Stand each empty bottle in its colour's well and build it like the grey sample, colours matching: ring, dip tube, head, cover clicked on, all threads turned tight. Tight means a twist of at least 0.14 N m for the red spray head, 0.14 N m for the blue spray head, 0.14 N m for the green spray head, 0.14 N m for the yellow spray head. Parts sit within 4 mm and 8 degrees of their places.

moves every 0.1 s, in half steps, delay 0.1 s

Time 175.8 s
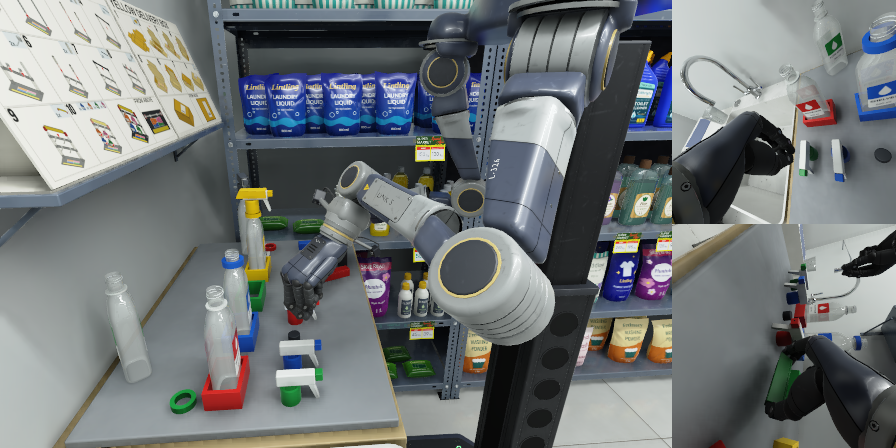C521 R478628462436577503486491401072t515504624i524597626m506586625r490543556l478542551e582567467 L484593383500600500583500556000t515458625i524449625m507450626r490459562l479460556e535547326

R504516502
hold
R502500501
hold
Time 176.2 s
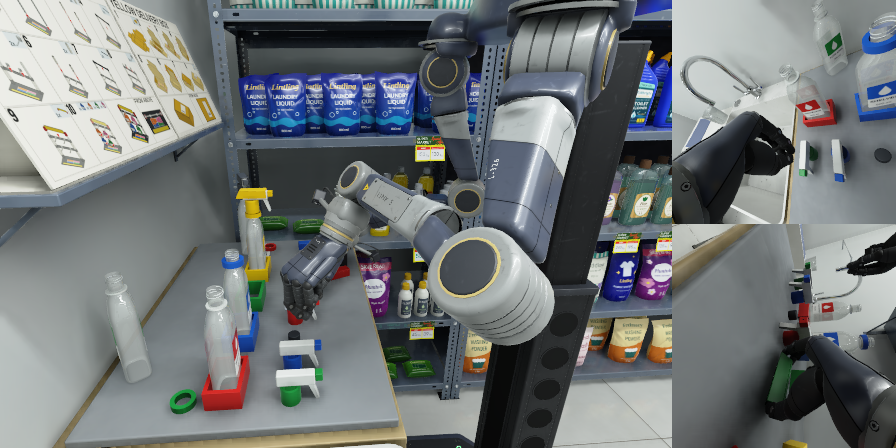C521 R478632462436577502486491401072t515505624i524597626m506587625r490543556l478542551e581568468 L484593383500600500583500556000t515458625i524449625m507450626r490459562l479460556e535547326

hold
Rt500504500m500495499
R502498501t500501500m500499500
Rt500499500i500501500m500501500
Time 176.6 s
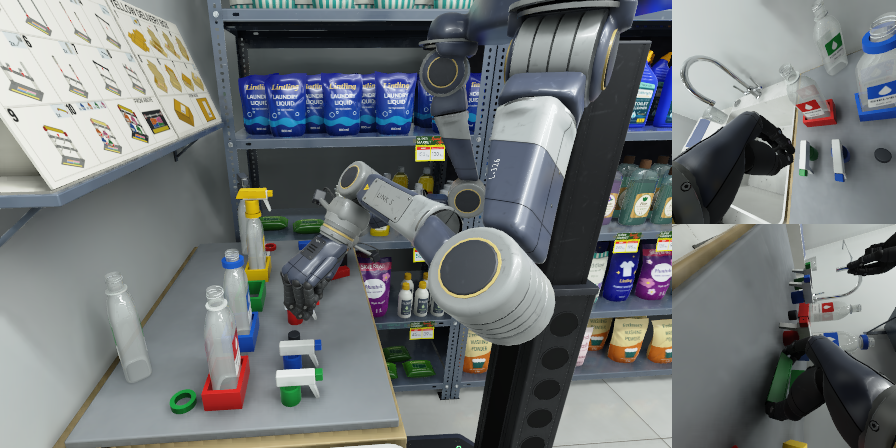C521 R478632462436577502486491401072t515504624i524597626m506587625r490543556l478542551e581568468 L484593383500600500583500556000t515458625i524449625m507450626r490459562l479460556e536547326

Rt500497500i500503500m500502500
Rt500496500i500504499m500503500
Rt500491500i500504499m500509500r500499501l500499501
Rt500489500i500504499m500513500r500497503l500500503
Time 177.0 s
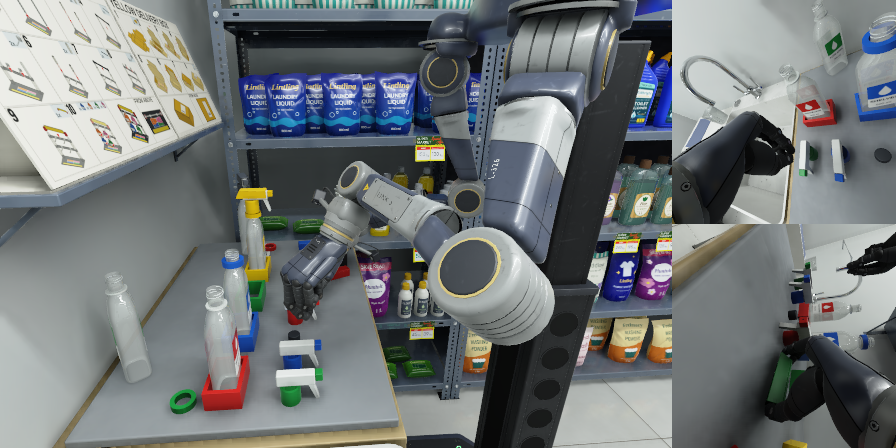C521 R478631462436577502486491401078t515502624i524600626m506589625r490543556l478542551e581568468 L484593383500600500583500556000t515458625i524449625m507450626r490459562l479460556e535547326

Rt500492500i500504499r500498506l500499504
Rr500499504l501498506
Ri500499500r500500503
Ri500497501r500501504l500500502
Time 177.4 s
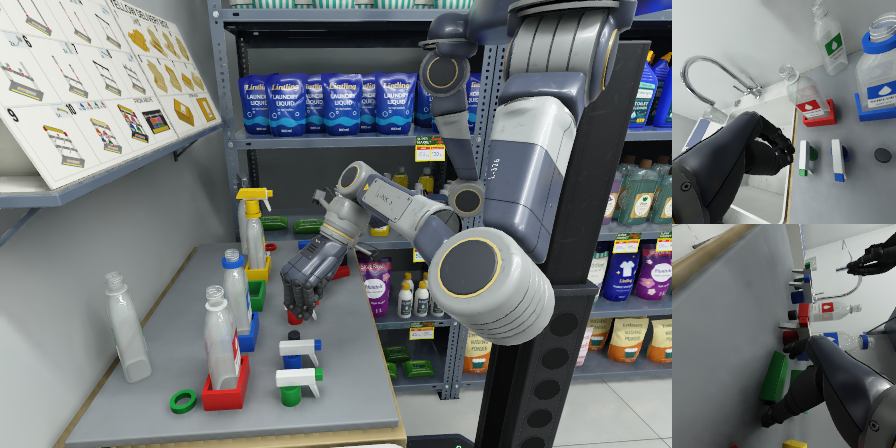C521 R478631462436577502486491401096t514491624i524605625m506602625r490540561l478541555e581568468 L484593383500600500583500556000t515458625i524449625m507450626r490459562l479460556e535547326

Rr500500504l500500502
Rr500500502
Rr500500502
Rl501499501
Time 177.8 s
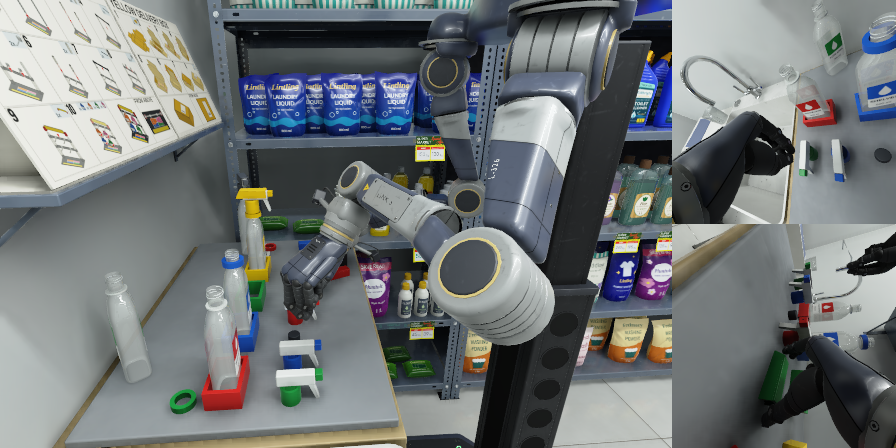C521 R478631462436577502486491401096t514491624i524602626m506602625r490540566l478539559e581568468 L484593383500600500583500556000t515458625i524449625m507450626r490459562l479460556e535547326

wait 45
R502476501
R502452501
R503436499499500497500
R508430497496500494500
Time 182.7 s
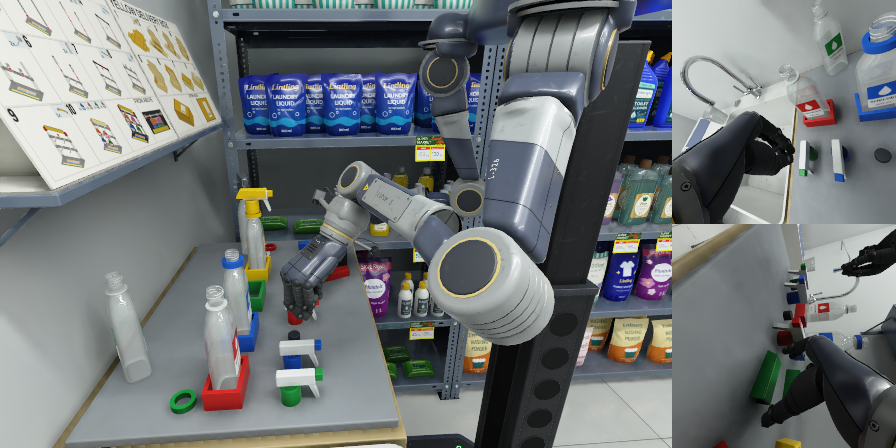C521 R478626462436577502486491401096t515491624i524602626m506602625r490540566l479539560e582567467 L484593383500600500583500556000t515458625i524449625m507450626r490459562l479460556e535547326

R518446493489502484500
R529468488484502476500
R532480486480504472500
R534482486480504470500
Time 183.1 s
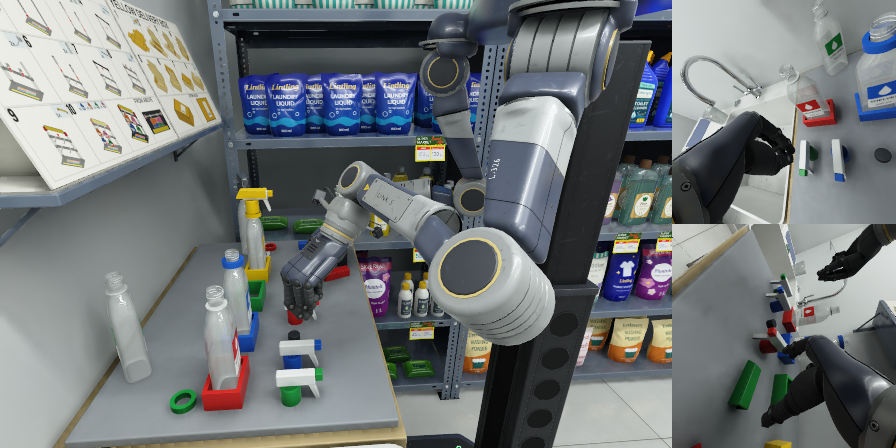C521 R482615460445584497484486402096t515491624i524602626m506602625r490540566l479539560e584567467 L484593383500600500583500556000t515458625i524449625m507450626r490459562l479460556e535547326

R534482486480504470500
R533480488478504471500
R533476490478502471500
R530474491479502473500
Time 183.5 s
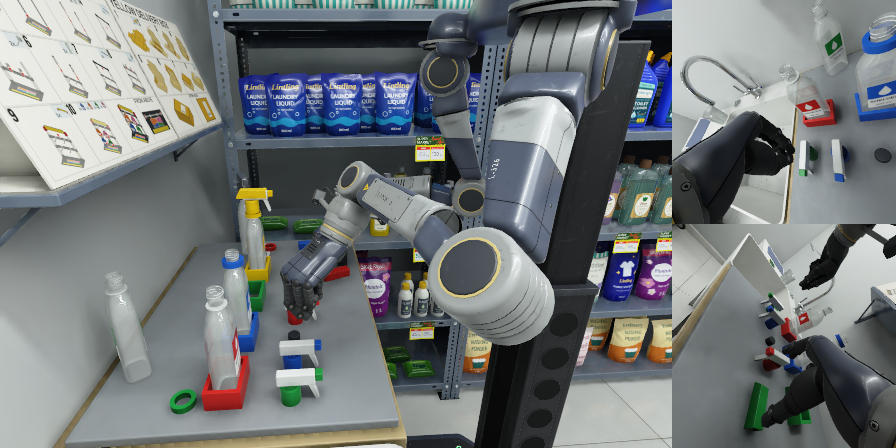C521 R490612457465592484476475406096t515491624i524602626m506602625r490540566l479539560e583567467 L484593383500600500583500556000t515458625i524449625m507450626r490459562l479460556e535547326

R525474491482504475500
R522478494485502478500
R517486496487502484500
R512492498490502489500
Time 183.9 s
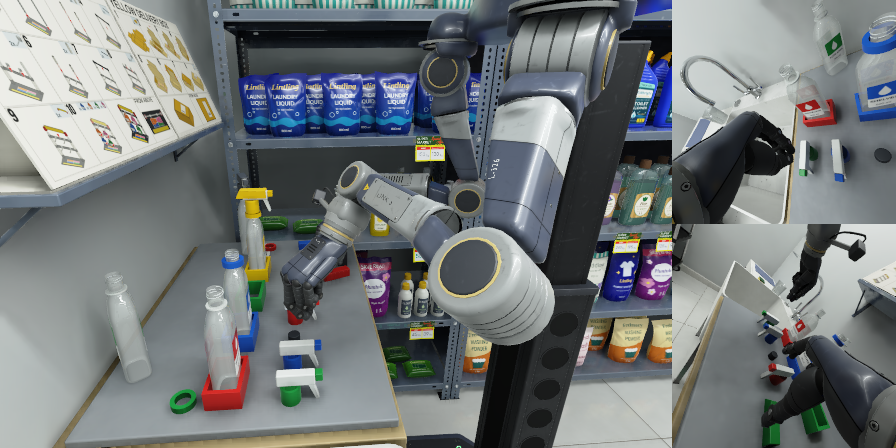C521 R496606454482594472469468411096t515491624i524602626m506602625r490540566l479539560e581568467 L484593383500600500583500556000t515458625i524449625m507450626r490459562l479460556e535547326

R507498499494500493500
hold
hold
hold
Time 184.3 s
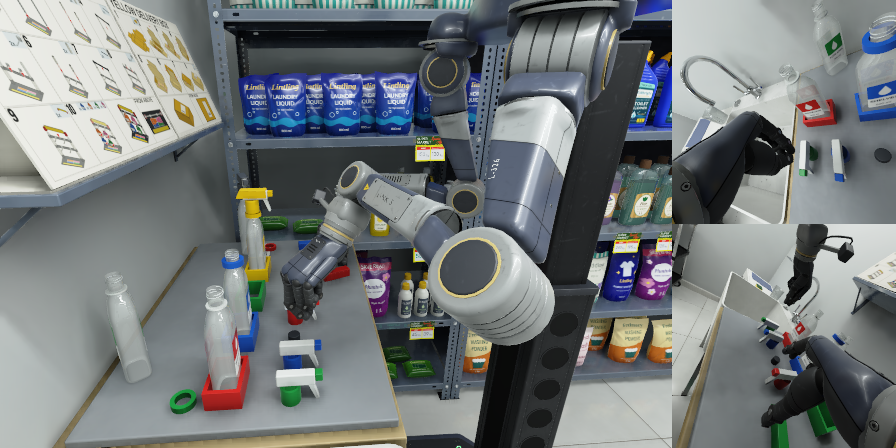C521 R498606454488594467466465413096t514491624i524602626m506602625r490540566l479539560e580568467 L484593383500600500583500556000t515458625i524449625m507450626r490459562l479460556e535547326

B500500499
B500500492
B500500480
B500500467
B500500456
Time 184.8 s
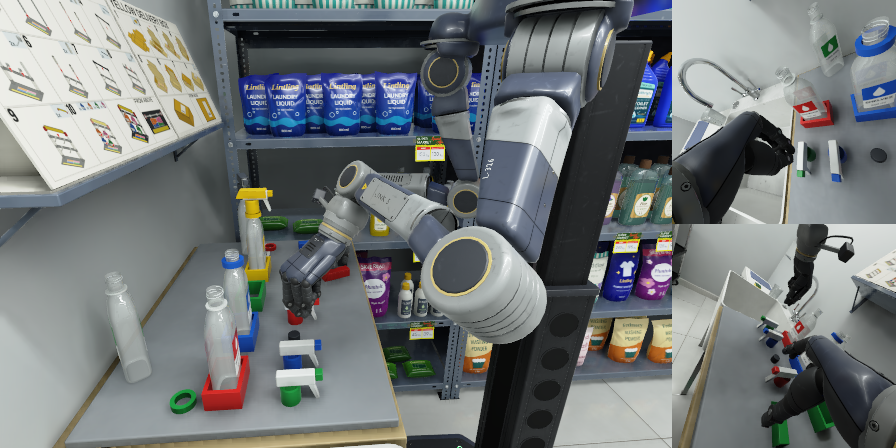C521 R499606456487594468464465413096t514491624i524602626m506602625r490540566l479539560e581568467 L483593386500600500585500553000t515458625i524449625m507450626r490459562l479460556e533547327

B501500446
B501500437
B500500431
B500499427
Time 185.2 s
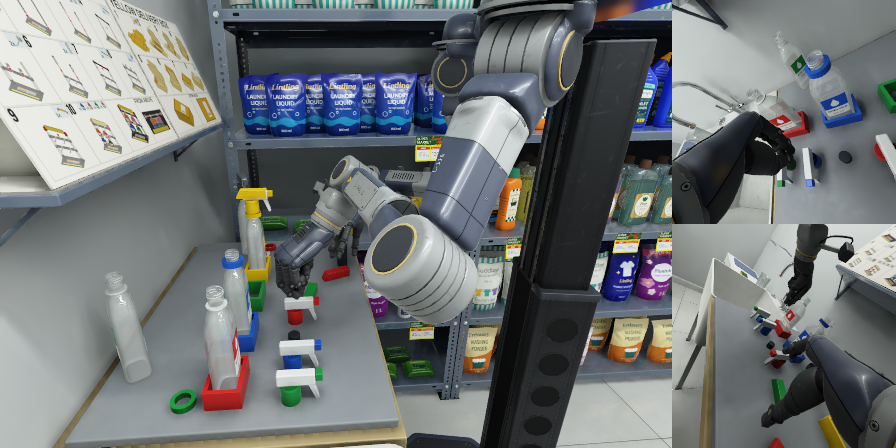C521 R505606469482594470451465420096t514491624i524602626m506602625r490540566l479539560e588568467 L478593403500600500592500539000t515458625i524449625m507450626r490459562l479460556e518547336

R504498500 B501499425
B501500425
B500500427
B500500432
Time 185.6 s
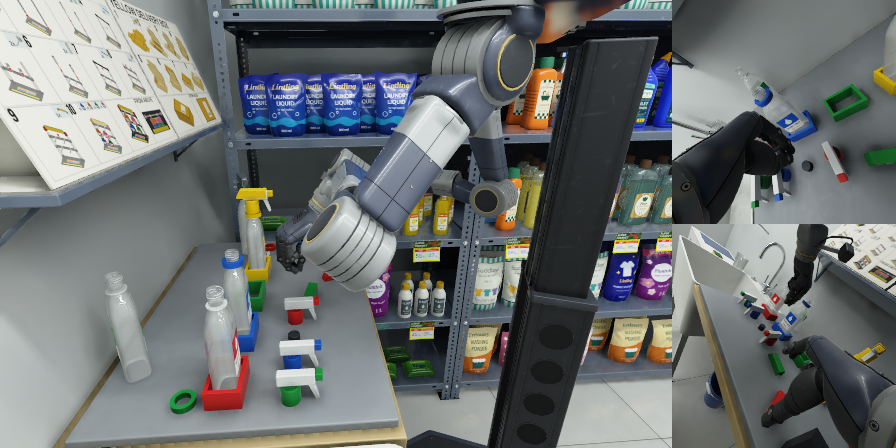C521 R517606486475594475434465434096t514491624i524602626m506602625r490540566l479539560e598568465 L476593428500600500598500517000t515458625i524449625m507450626r490459562l479460556e500547354

B500500438
B500500446
B500500456
B501500468
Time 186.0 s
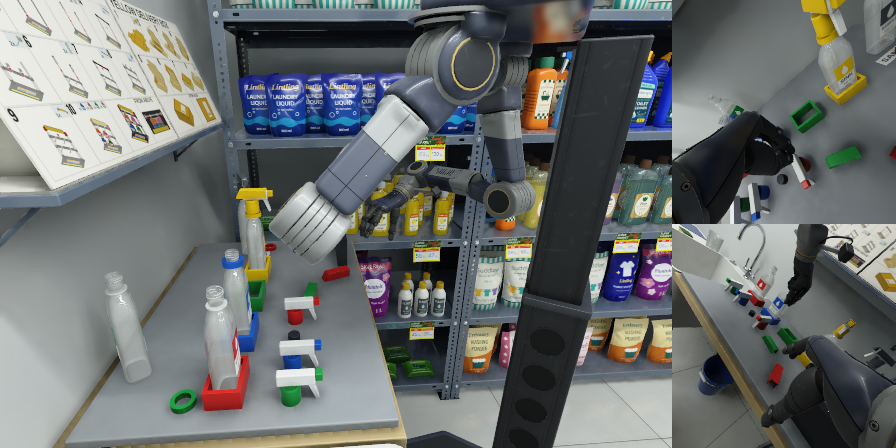C521 R530606498471594480422465448096t514491624i524602626m506602625r490540566l479539560e606568462 L479593448500600500600500498000t515458625i524449625m507450626r490459562l479460556e488547371

B501500480
B500500492
hold
hold
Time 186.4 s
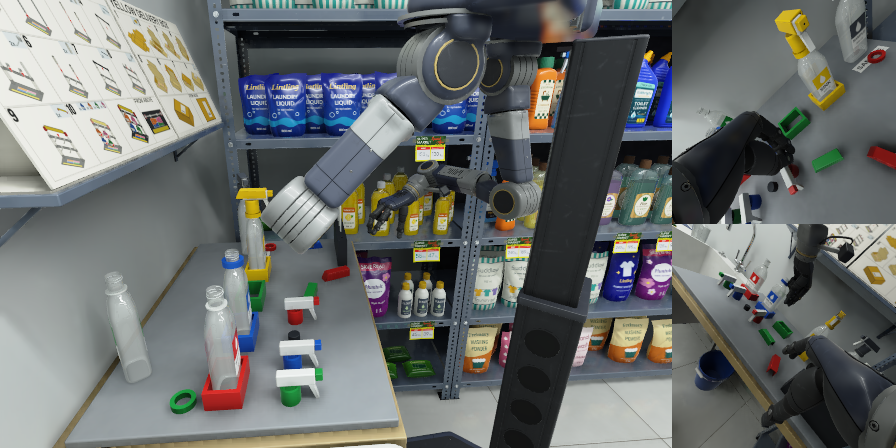C521 R535606502470594482419465453096t514491624i524602626m506602625r490540566l479539560e608568460 L480593456500600500600500491000t515458625i524449625m507450626r490459562l479460556e484547378

hold
hold
hold
hold
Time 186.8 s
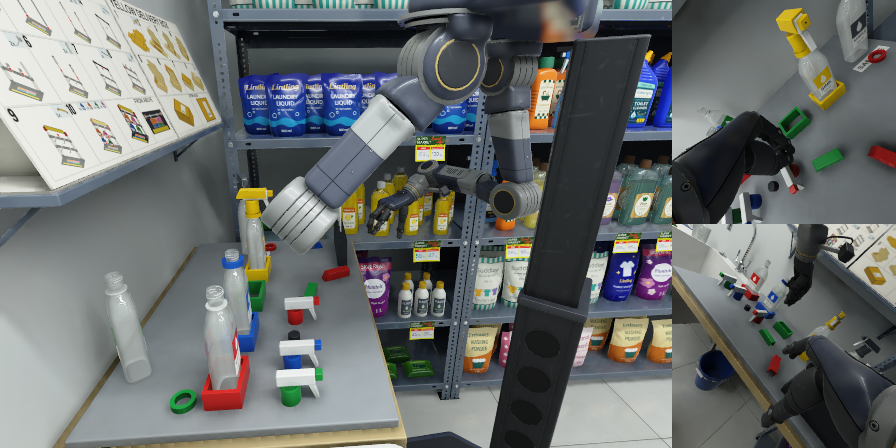C521 R535605501470594482419465453096t514491624i524602626m506602625r490540566l479539560e608568460 L480593455500600500600500492000t515458625i524449625m507450626r490459562l479460556e485547378

hold
hold
hold
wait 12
L501494518500504500500t500497499i500501500m500501499
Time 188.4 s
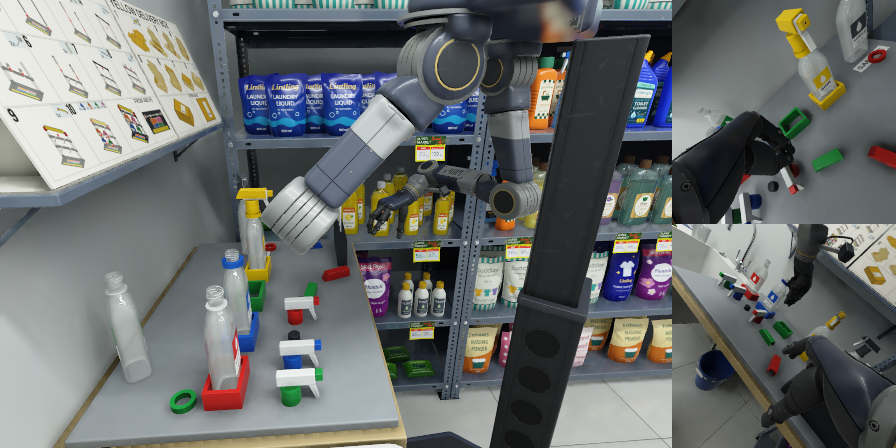C521 R535606501470594482419465453096t514491624i524602626m506602625r490540566l479539560e608568460 L480593455500600500600500492000t515458625i524449625m507450626r490459562l479460556e485547378

L502488540500510500500t500504500i500495501m500495500r500500502l500500501
L509486565500514500500t500512500i502487501m500486500l500500502
L517484586500518500500t500516500i500485500m500484500r500500502e486494579
L525480598500520500500i500488499m500488500r500500502l500500502e485486591
